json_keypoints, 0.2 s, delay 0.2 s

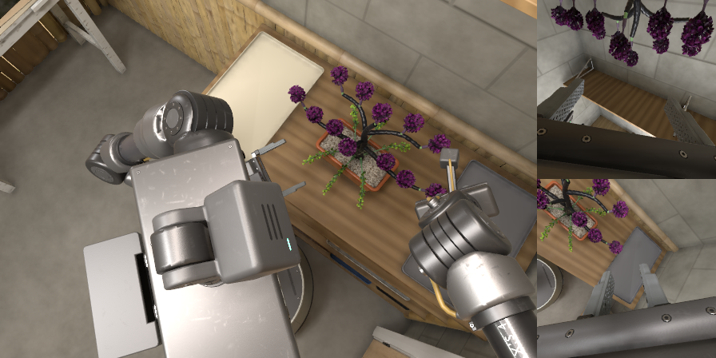R 479 8 1293, 47 28 -84, 88 -6 48, 36. L 245 233 1038, 95 8 31, -16 97 21, 110. Base. Camera 136 -67 1983, 4 28 -96, 96 -27 -4
{"right": {"points": [422.2, -25.6, 1393.2, 454.4, 9.5, 1279.6, 503.5, 6.2, 1306.3]}, "left": {"points": [131.4, 222.8, 999.9, 234.8, 295.8, 1051.1, 255.0, 170.2, 1024.1]}, "base": [0.0, 0.0, 0.000]}

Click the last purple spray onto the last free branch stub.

{"done": true}
